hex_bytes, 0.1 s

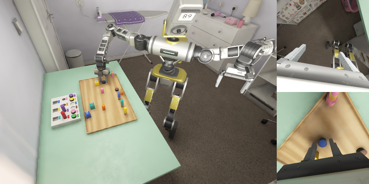R -264 754 965, 0 100 0, 99 0 -15, 42. L 489 484 589, 0 100 0, -92 0 38, 110. Base. Camera 781, 2 67 74, 100 -3 0

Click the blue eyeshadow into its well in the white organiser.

7FE80180581C7FB801FAF800800800800800800000800800800
